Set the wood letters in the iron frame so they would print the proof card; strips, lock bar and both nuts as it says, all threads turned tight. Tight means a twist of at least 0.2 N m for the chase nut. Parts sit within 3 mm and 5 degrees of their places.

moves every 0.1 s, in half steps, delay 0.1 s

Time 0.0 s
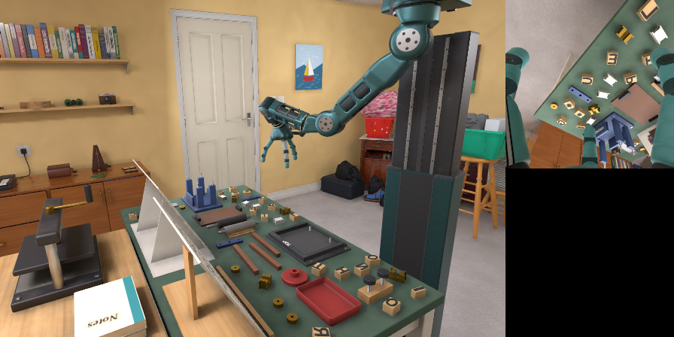C515 R530583573500600500423500436147t500416653i573542653m427542653e570538525

hold
R498508493500494497500t500506500i495497500m505497500
R495520485501486493500t500512500i490494500m510494500
R492528479504480490500i490494500m510494500
R493530478504478490500t500509500i491495500m509495500
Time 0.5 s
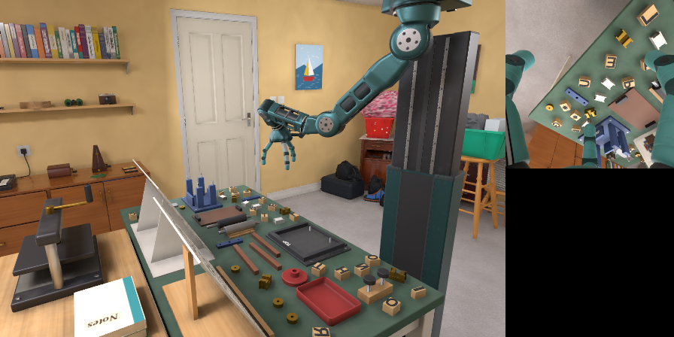C515 R530585571503600501428503431134t500424653i565538653m434538653e570538523

R493520483504482493500t500506500i491495500m509495500
R497508492t500505500i491495500m509495500
Rt500505500i491495500m509495500
Rt500507500i491495500m509495500
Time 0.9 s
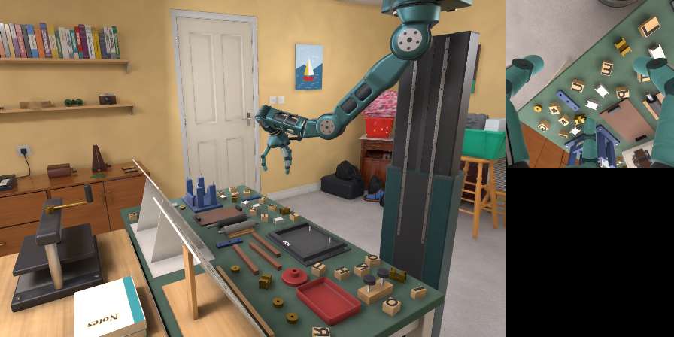C515 R529589568508600503435507424110t500433653i554531653m446531653e570540520

R501500501t500508500i490495500m510495500
Rt500508500i490494500m510494500 B499500499
Rt500508500i490494500m510494500 B491500496
Rt500508500i490494500m510494500 B477500489
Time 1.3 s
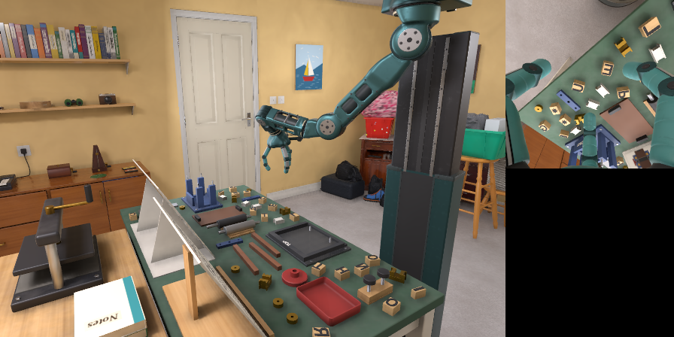C515 R530589569508600503435507425087t500443653i543525653m457525653e571540521

Rt500508500i490494500m510494500 B463501481
Rt500508500i489494500m511494500 B451501474
R512498511t500511500i489494500m511494500 B443501471
Rt500512500i489494500m511494500 B440502471
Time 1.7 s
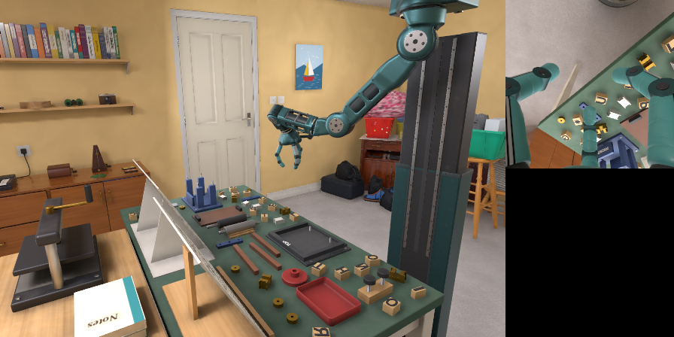C515 R546589585508600503431508428065t500452653i532519653m468519653e581540532

Rt500512500i495497500m505497500 B442502470
Rt500513499i496497499m504497499 B447501474
Rt500507499 B457501480
Rt500509497i486492495m514492495 B471500485
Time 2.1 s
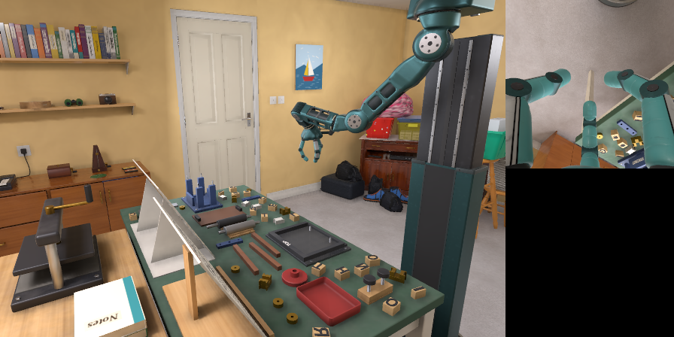C515 R573589607507600502425507434043t500467653i525514653m475514653e604540551

R494500495t500502500i499499500m501499500 B486500493
Rt500503501 B499500495
R490502494 B509500487
Rt500506498i493496497m507496497 B516500474
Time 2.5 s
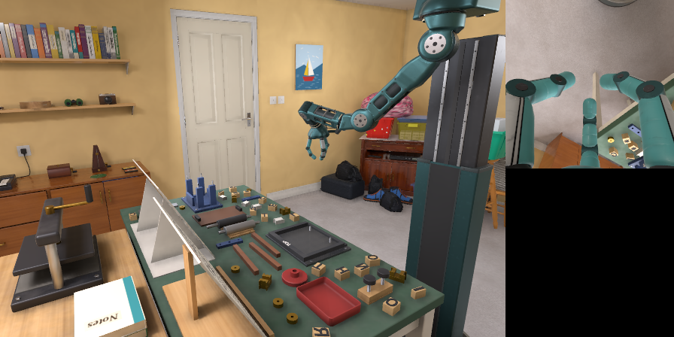C515 R579589612508600502423507437035t500472652i522513652m478513652e610540557

R497500500t500501500i501501500m499501500 B522499462
B528499451
Ri505503502m495503502 B533498443
R500502500 B537498435
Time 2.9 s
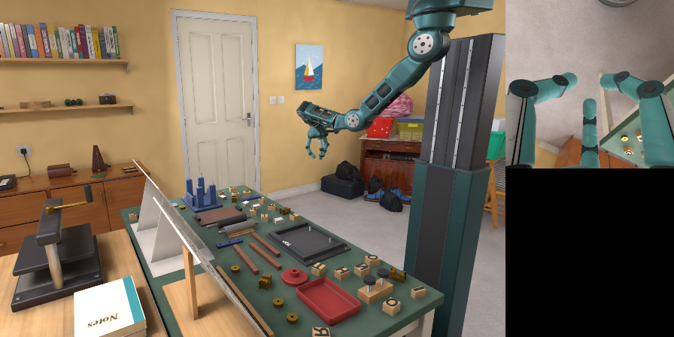C515 R580589617508600501416507446034t500473652i521512652m479512652e606540559

B541497429
R497500500 B544497424
R499500501 B546497421
B547497420
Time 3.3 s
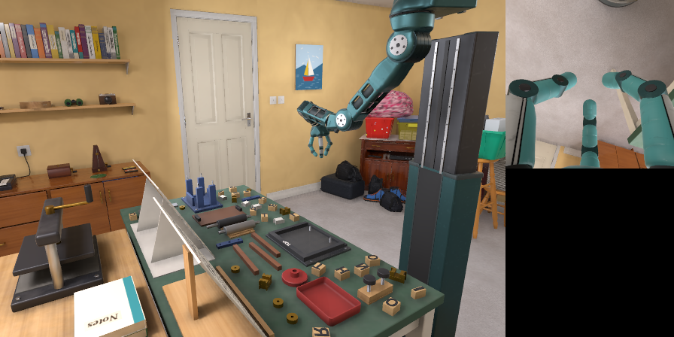C515 R585589629508600499406507468036t500473652i523513652m477513652e596540567

B546497421
B545497422
B542497426
B539497432
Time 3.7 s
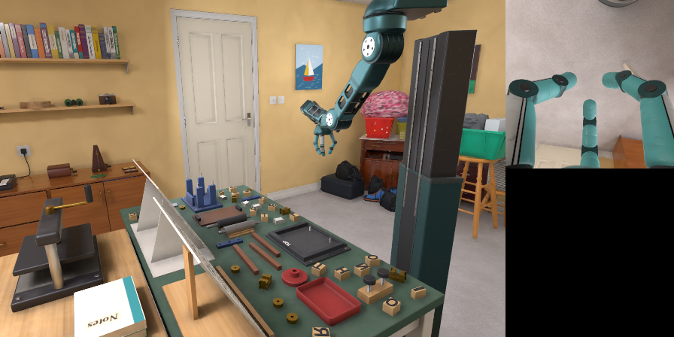C515 R593589638508600497401507490036t500473652i523513652m477513652e589540575

B535498441
B529498451
B524499460
R501498499 B518499470
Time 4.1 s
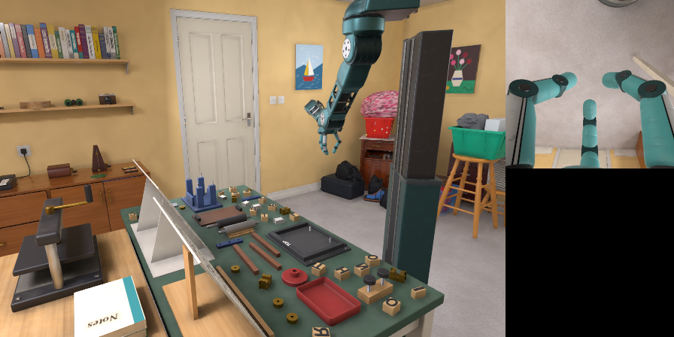C515 R598589643507600496400507504036t500473652i523513652m477513652e586540580

B511499482
hold
R501500499
hold
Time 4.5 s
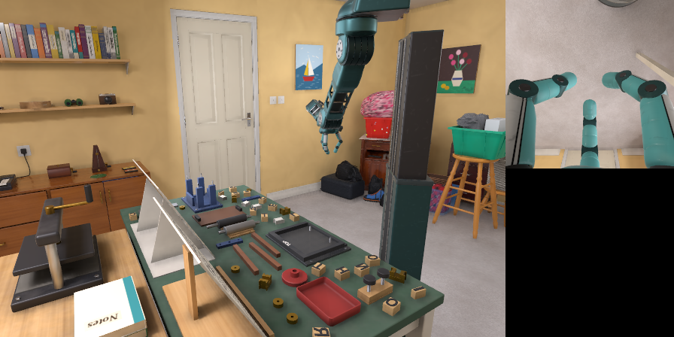C515 R600589645507600496401507509036t500473652i523513652m477513652e584540583

hold
hold
hold
R500502500
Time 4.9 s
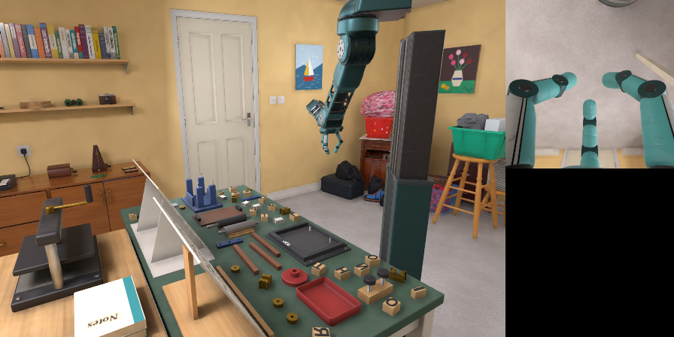C515 R600589645507600496401507509036t500473652i523513652m477513652e584540583

R500512500e500512500
R501528499e500530500
R500542500e500542500
R500546500e500544500
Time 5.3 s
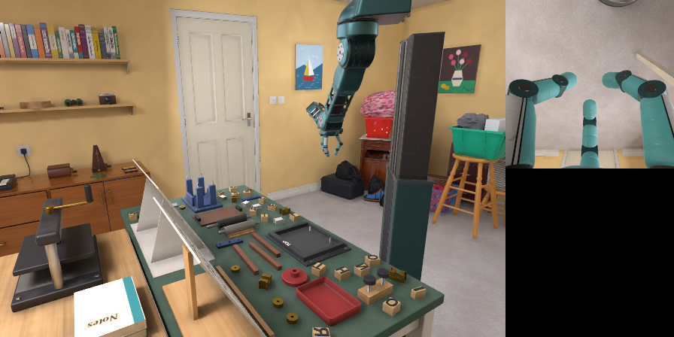C515 R600595644507600496401507509036t500473652i523513652m477513652e584545583

R499544501e500544500
R500534500e500540500
R500516500
hold
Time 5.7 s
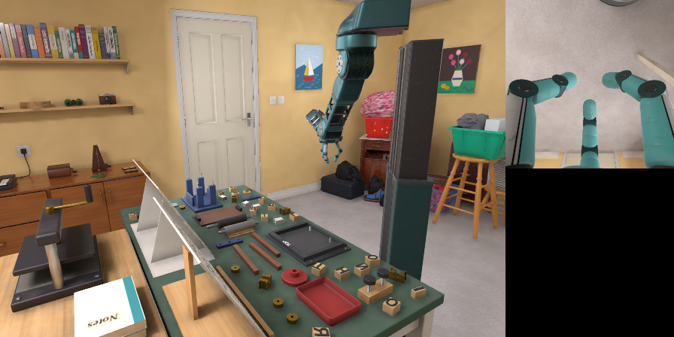C515 R600602645507600496401507509036t500473652i523513652m477513652e584553583

hold
R500502497
hold
R497502497
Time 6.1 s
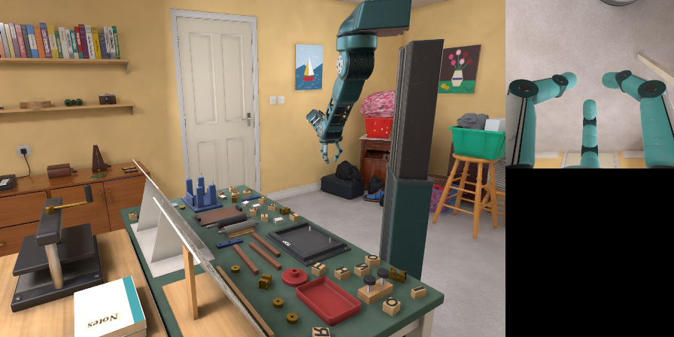C515 R600602644507600496401507509036t500473652i523513652m477513652e584553583

R478506489496492499500
R452514473493482496500
R424522456487472494500
R402526442484466494500
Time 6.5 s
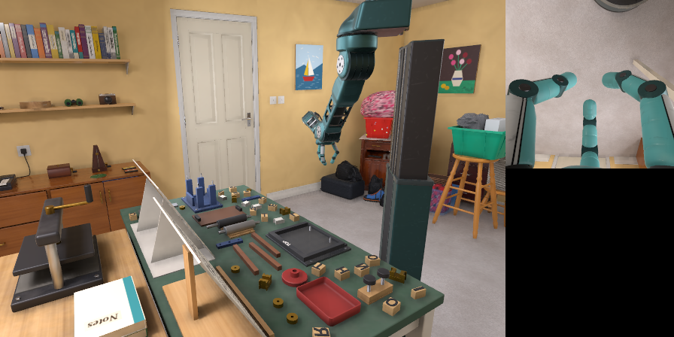C515 R591604639510599491401510496036t500473652i523513652m477513652e580555579

R394528435484462494500
R393530434484460494500
R394528433484458494500
R395526431486458495500
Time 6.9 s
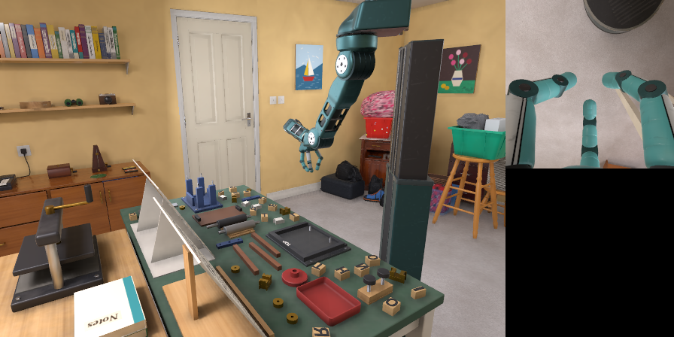C515 R568610625519597484407513467036t500473652i523513652m477513652e569560569

R396522427486458495500
R398520425487458497500
R399518421487456499500
R400514419487456499500
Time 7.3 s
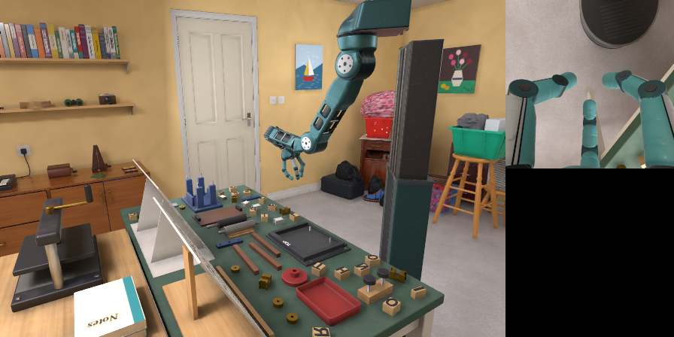C515 R547615610527595483422511438036t500473652i523513652m477513652e561562559

R406510414487456499500
R408508411489456501500
R412506406490456502500
R415502403490458502500
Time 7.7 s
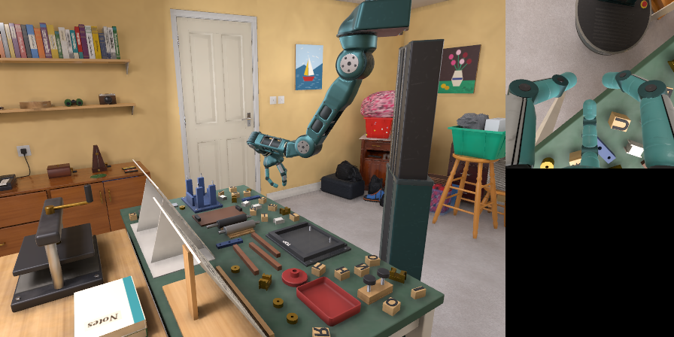C515 R529616594533593485443507418036t500473652i523513652m477513652e556563552

R420500400492458503500
R426500397492460503500
R431500394492462503500
R435500389492464503500
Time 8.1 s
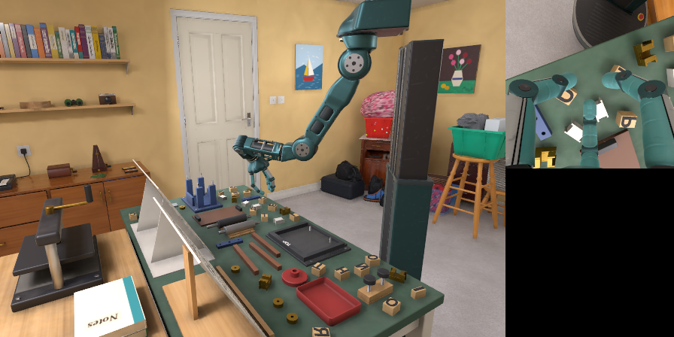C515 R511616569536593491474500403036t500473652i523513652m477513652e549563538

R442500384492464503500
R449500383493466502500
R457500379493466505500
R466498376495466509500
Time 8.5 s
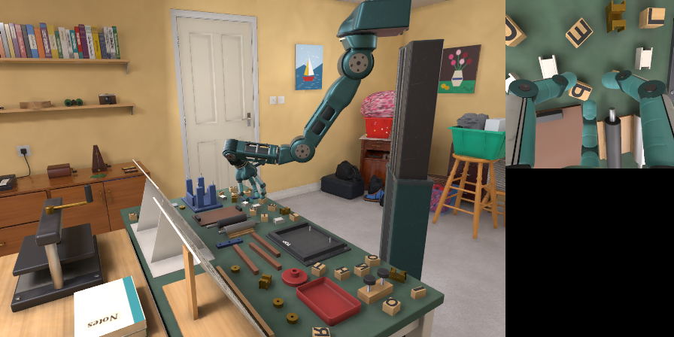C515 R500616545536593496500496400036t500473652i523513652m477513652e545562527

R471498376494464513500
R476498374494462513500
R480500375494462513500
R483502375494462516500
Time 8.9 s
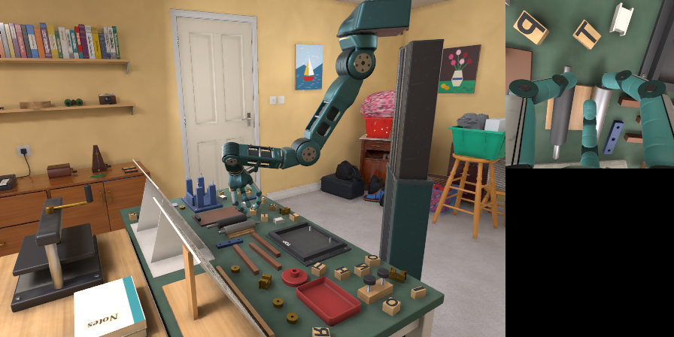C515 R494616518528596502528494404036t500473652i523513652m477513652e547562516

R485504375494462516500
R490506373494460516500
R492508373491458519500
R497510374490458520500
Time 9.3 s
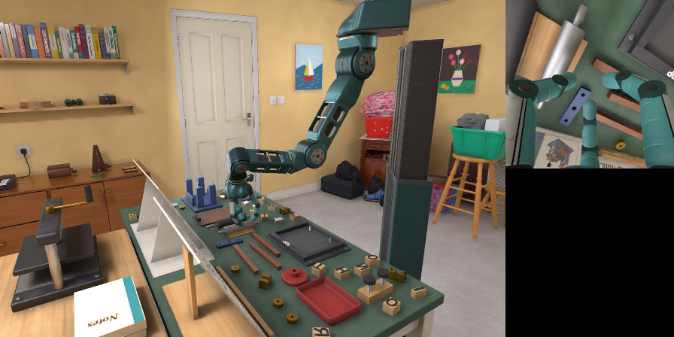C515 R491617495517598505552495415036t500473652i523513652m477513652e549562507

R500514374491458519500
R500516377491460516500
R499516395492466512500
R499512419494474510500
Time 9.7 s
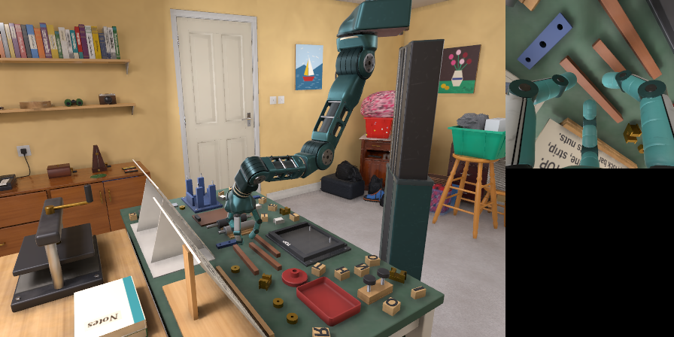C515 R491621466502600502577499437036t500473652i523513652m477513652e554560496

R499508456496484504500
hold
hold
hold
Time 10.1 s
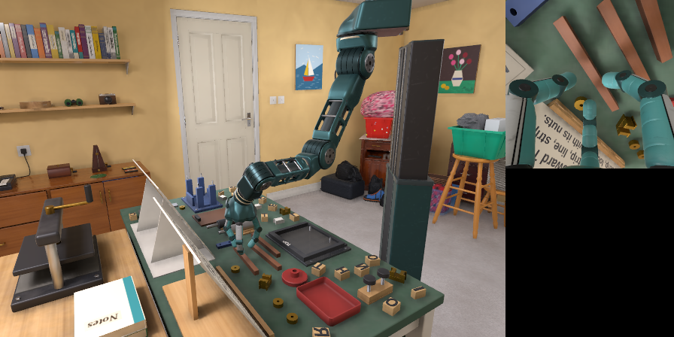C515 R491622460500600500582500442036t500473652i523513652m477513652e554559494

hold
R500500500
R500506500
R500522497
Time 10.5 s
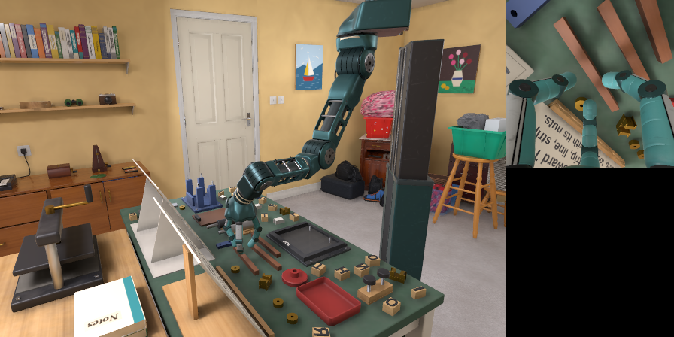C515 R491622460500600500582500442036t500473652i523513652m477513652e554560494

R499534499500498500500
R500536500
R500530500
R500522500
